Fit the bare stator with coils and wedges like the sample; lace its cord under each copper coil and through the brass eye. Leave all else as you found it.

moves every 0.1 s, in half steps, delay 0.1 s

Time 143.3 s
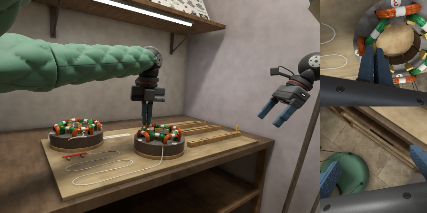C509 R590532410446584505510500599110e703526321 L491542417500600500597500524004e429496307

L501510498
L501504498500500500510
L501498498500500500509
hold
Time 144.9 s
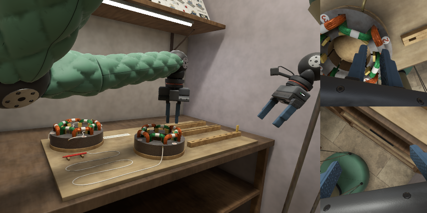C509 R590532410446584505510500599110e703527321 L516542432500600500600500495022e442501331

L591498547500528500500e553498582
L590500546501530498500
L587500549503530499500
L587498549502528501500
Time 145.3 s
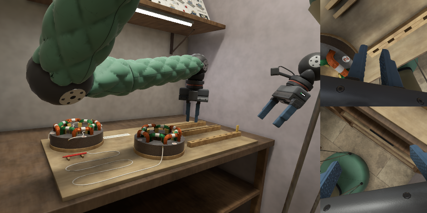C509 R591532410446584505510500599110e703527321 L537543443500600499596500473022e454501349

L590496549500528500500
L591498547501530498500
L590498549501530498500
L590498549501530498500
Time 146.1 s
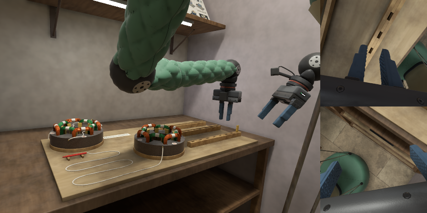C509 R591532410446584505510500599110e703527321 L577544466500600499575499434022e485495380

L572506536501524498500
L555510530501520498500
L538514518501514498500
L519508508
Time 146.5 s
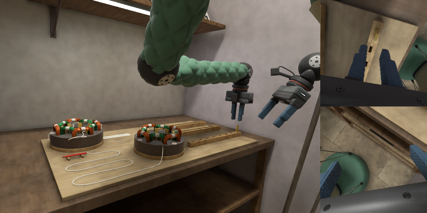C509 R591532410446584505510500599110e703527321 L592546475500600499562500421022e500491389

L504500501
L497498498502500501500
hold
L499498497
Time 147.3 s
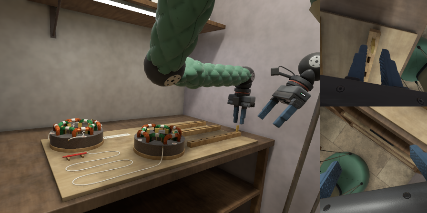C509 R591532410446584505510500599110e703527321 L595550477500600500559500419022e503491390

L498510496
L499504497
L499498497
hold
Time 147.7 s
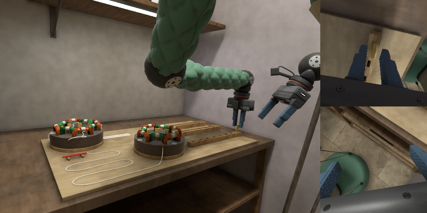C509 R591532410446584505510500599110e703527321 L595554477500600500559500420022e504492389

L499496497500500500478
hold
hold
hold
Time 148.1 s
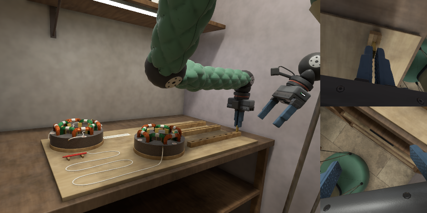C509 R591532410446584505510500599110e703527321 L595554477500600500559500420004e504492389

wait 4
L495496497
hold
hold
hold
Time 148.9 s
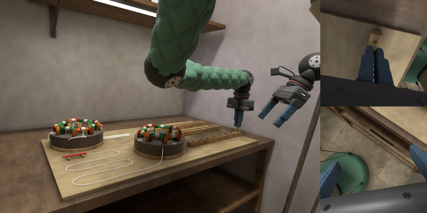C509 R591532410446584505510500599110e703527321 L594553477500600500559500419004e503493389

L498478496
L498456496
L499434497500504500500e492472519
L498422496500508500500
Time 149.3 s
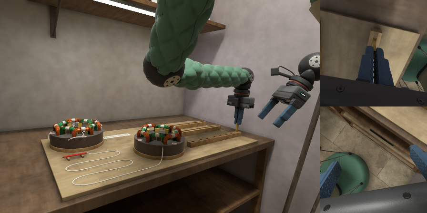C509 R591532410446584505510500599110e703527321 L594549476500600500559500420004e502491389

L483420486500516500500
L465426474500522500500
L441452458498526499500
L421478445498528499500
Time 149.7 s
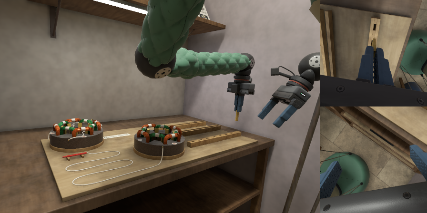C509 R591532410446584505510501600110e703527321 L590533474500600501550501413004e494485391

L413494439500528500500
L412498438500528500500
L413500436498530499500
L414500438497530501500e414486456
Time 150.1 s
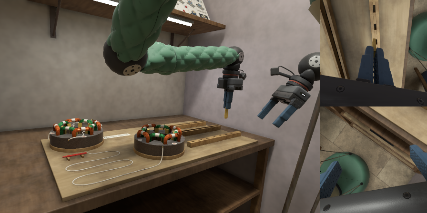C509 R590532410446584505510500599110e703527321 L573531462500600501530501405004e474485383

L413498439499528502500e413480454
L415498440500528500500
L413498439500528500500
L413498439500528500500
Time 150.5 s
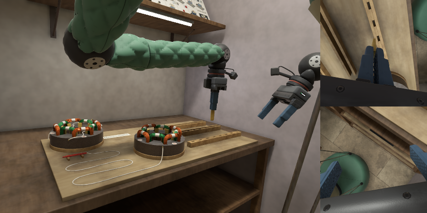C509 R591532410446584505510501599110e703526321 L554531449500600500509500400004e454482371

L413498439500528500500
L415498440497528501500
L413498439497528501500
L415498440500528500500
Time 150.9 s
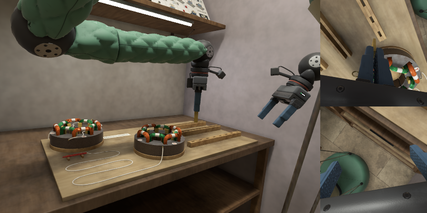C509 R591532410446584505510500600110e703526321 L537531437500600501490501401004e437477357

L415498440500528500500
L412496438500530500500
L413498439500528500500
L418498440500526500500
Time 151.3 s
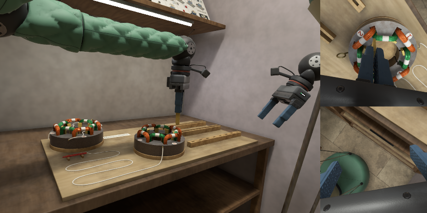C509 R591532410446584505510500600110e703526321 L516531423500600500465500406004e421469339

L423498446500524500500
L438500456499518502500
L456510468499510502500
L478516483
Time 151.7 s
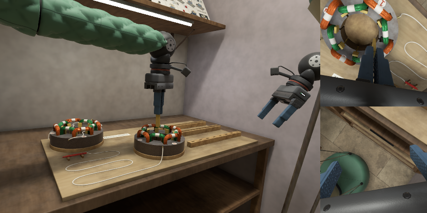C509 R590532410446584505510500599110e703526321 L499531411500600500449500414004e411462323

L490512491
L499502497500500500500
hold
hold
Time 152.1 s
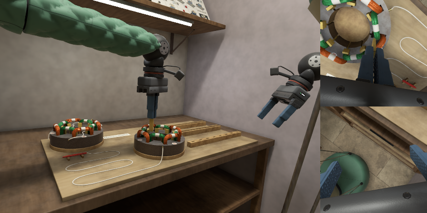C509 R590532410446584505510500599110e703526321 L495534409500600500448500414004e409462319

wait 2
L503496499
L504498501
L504498501
hold
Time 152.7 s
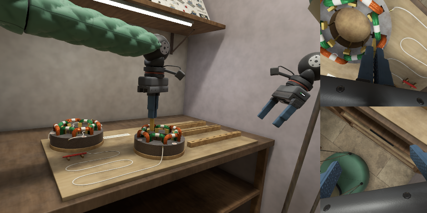C509 R590532410446584505510500599110e703526321 L496534409500600500448500414004e410462319

hold
L501504498
L501512498e501500506
L502518497
L501522498
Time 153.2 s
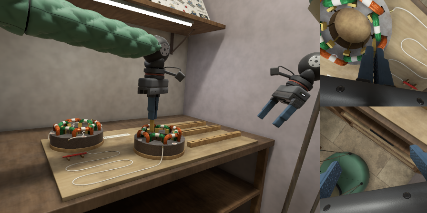C509 R590532410446584505510500599110e703526321 L496535409500600500448500414004e410462319

L501522498
L501518498
L503516499
L504514501
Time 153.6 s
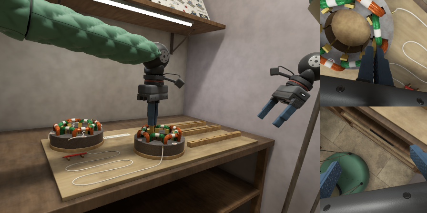C509 R590532410446584505510500599110e703526321 L496540409500600500448500414004e410463319

L503516499
L501518498
L501512498
L501502498500500500510
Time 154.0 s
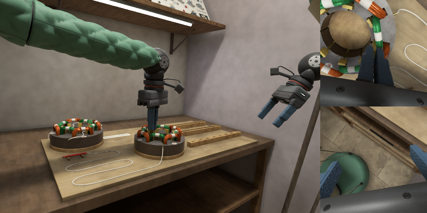C509 R590532410446584505510500599110e703526321 L496544409500600500448500414004e411465319

L501498498500500500509
hold
hold
hold
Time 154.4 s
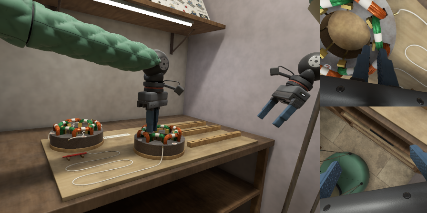C509 R590532410446584505510500599110e703526321 L496545409500600500448500414013e411466319

hold
R491498496501498498460 L503490499
R476500496501496498460 L500482500
R457500493501492498460 L493474507498500499500
R437500489499490497460e447532546 L483468515498500496537
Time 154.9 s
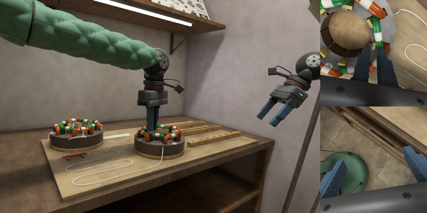C509 R588532409446584505508500600081e702527323 L496544409500600500448500414013e411465319

R417502487501486496462e428538557 L464468531496500492500
R404502486501482496500e417538567 L447472546492498487500
R399502485500482493500e413534569 L438474557491498484500
R400502483500482493500e408530566 L435474560491498484500
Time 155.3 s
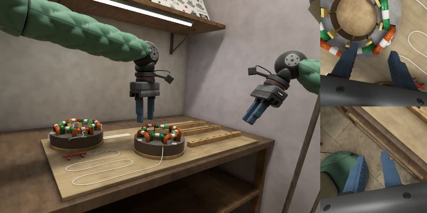C509 R570533407449586499498499600024e688534334 L488537416506600496449500414050e409461320

R400500483501482496500e407526563 L433472564491498484500
R400502483501482496500e405520559 L435472565491500484500
R400502483501482496500e400516558 L436474563491500484500
R402500485501482496500e403512555 L437474561491498484500
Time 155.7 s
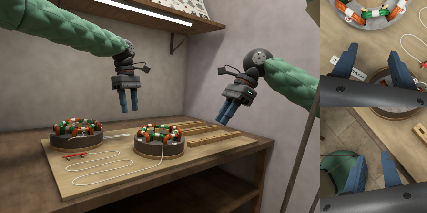C509 R547534404454588493484500599024e669540346 L473533430519598489449500414050e409457324

R402500485501482496500e401508554 L439476558491498484500
R401500486502482494500e399502550 L442476555492498487500
R404504489502484494500e403498548 L459482540496500492500
R403504490502484497500e403494548 L476486525498500496500
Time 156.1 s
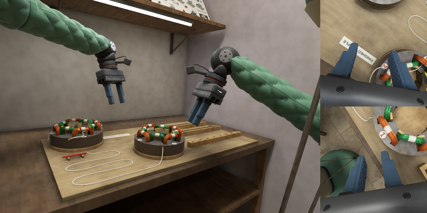C509 R525535401459591488471500596024e648542357 L459528443530594483451500413050e411455332

R404506496502484497500e404490546 L492492509499500497500
R406506504502486497500e405486545 L502494501
R407510510501486498500e408482544
R409512513501486498500e412478542
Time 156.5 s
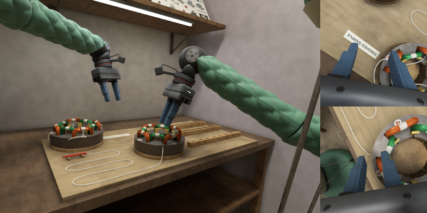C509 R503537400464592485460500592024e629540366 L455527447533593482450501413050e412455334

R411512515501488498500
R406512514501488498500
R409512513501486498500
R409510513504488498500
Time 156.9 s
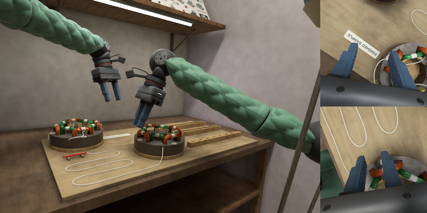C509 R484540403468593482452500588024e611535374 L455527447533593482450501413050e412455334

R414514510504488498500
R421516507501490498500e419466520
R435520500500492500500e436470520
R446524490e459468540
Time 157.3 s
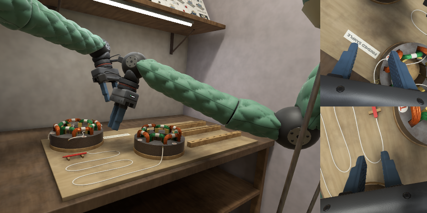C509 R464544405472594481443500582024e593528380 L455527447533593482450501413050e412455334

R460530485502498501500e470474530
R469532482
R476530479
R477524480e477486509
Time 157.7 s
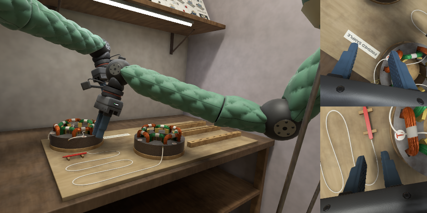C509 R451551403473594480440500580024e587524384 L455527447533593482450500413050e412455334

R486516486e484482523
R493508493e489484524
Re488490514
R503498499
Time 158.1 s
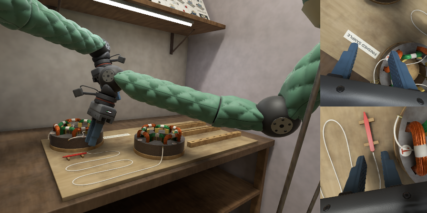C509 R447556400473594480441500580024e586522386 L455527447533593482450501413050e412455334

hold
hold
hold
hold
R504496501
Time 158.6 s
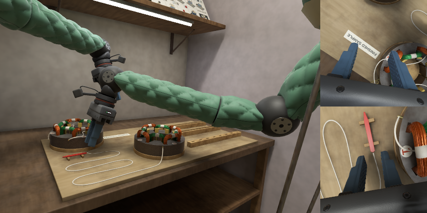C509 R447556399473594480441500580024e586522387 L455527447533593482450501413050e412455334

hold
hold
hold
R499504494500500500497
R494512491
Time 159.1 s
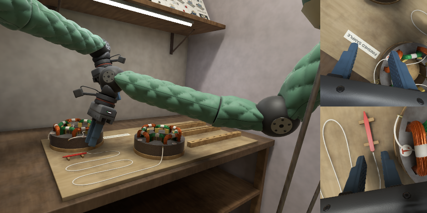C509 R448556400473594480441500580024e586522387 L455527447533593482450501413050e412455334

R492518490
R494518491
R497518493
R499514497
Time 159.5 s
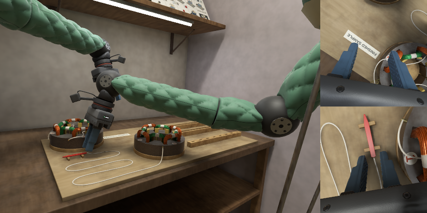C509 R446560398473594480441500580021e585522385 L455527447533593482450501413050e412455334

R503508499 L503496499
R504502498
R504500498
R503498499500500500479
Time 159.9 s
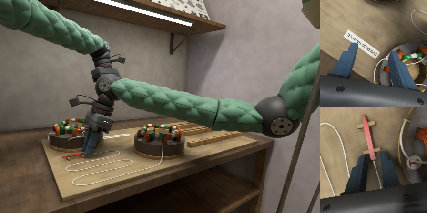C509 R445563398473594480441500580021e585523385 L455527447533593482450501413050e412455334

hold
hold
hold
hold
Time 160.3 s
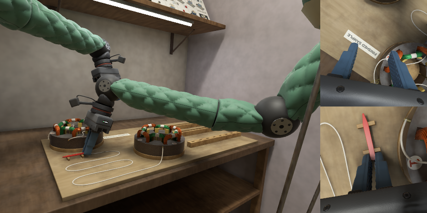C509 R445563398473594480441500580007e585523385 L455527447533593482450501413050e412455334

hold
R503490499
R503482499
R506468502
R509456501
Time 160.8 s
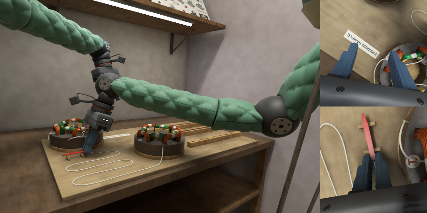C509 R446561398473594480441500580007e585522385 L455527447533593482450501413050e412455334

R517448497500506500500
R530450491500512500500
R547454484500518500500
R561458478500526500500 L504496498
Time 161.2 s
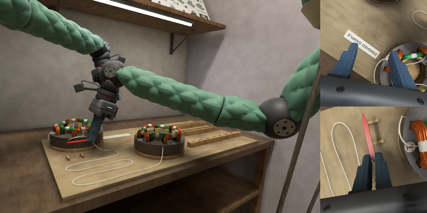C509 R450551397472594482446500584007e588523385 L455527447533593482450501413050e412455334

R575466471500532500500 L508498496
R583478467500536500500 L514498493499502502500
R588490465500536500500 L525500488499504502500
R591496465501538498500 L533502483502506501500
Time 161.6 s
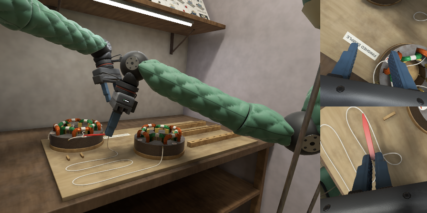C509 R466545391467594490468500595007e601531378 L457527446532593481449500414050e412455334

R591500465499538497500 L539504481502508501500
R589502464500538500500e566528431 L544504477501510503500
R591502465500538500500 L547506476501510503500
R588502465500536500500 L547504476502508501500
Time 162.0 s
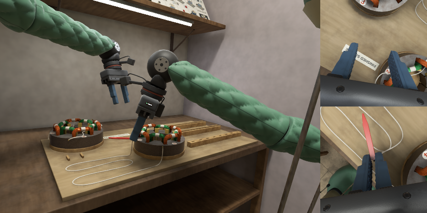C509 R486545383466594499497500600007e618539364 L465528441530593480444500417050e412456333

R582502471500536500500 L548506475502508501500
R575504478501538498500 L547506474502510501500
R563504489501538498500 L546508475500510500500
R555506496500538500500 L546510475500510500500e506506509
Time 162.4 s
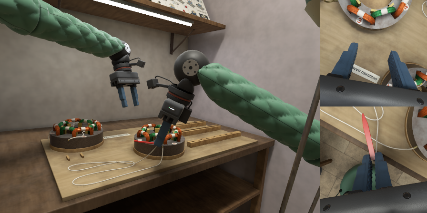C509 R501545378467594507521500598007e633543349 L474530437528594479439500421050e413458332

R548506501500538500500 L546510475500512500500
R544504503500538500500 L546510475500512500500
R545504504500538500500 L547514474500512500500
R544504506500538500500 L544512474500512500500
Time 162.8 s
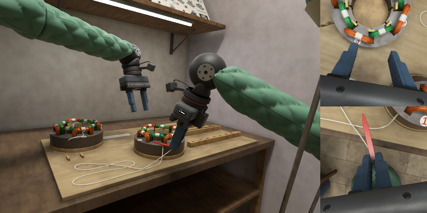C509 R514547379471594518552500585007e641544336 L485533431526594477432500427050e414460333

R543504505501538498500 L542512473500512500500
R542506506501536498500 L543512471500512500500
R538508511502532501500 L542512473500512500500
R534506518502526501500 L544512474500512500500
